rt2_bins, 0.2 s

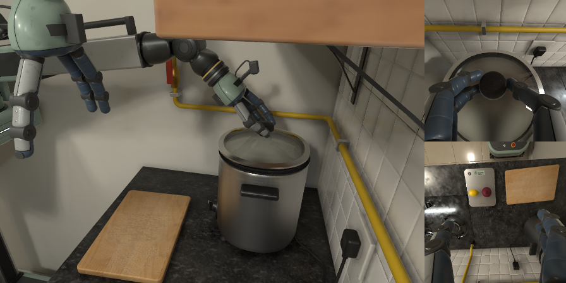R 647 -177 405, 0 0 -100, 0 100 0, 126, tips 0 -75 146, 12 74 147, -12 74 147. L 911 116 300, 73 -4 -69, -6 -100 0, 33, tips 0 24 145, 12 -27 146, -12 -24 146. Camera 908 -484 552, -17 88 -44, 98 20 2

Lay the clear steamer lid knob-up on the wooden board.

0 128 128 128 128 128 128 0 128 128 128 128 128 128 128 128 128 124 127 138 128 128 128 219 128 128 128 128 128 128 128 128 128
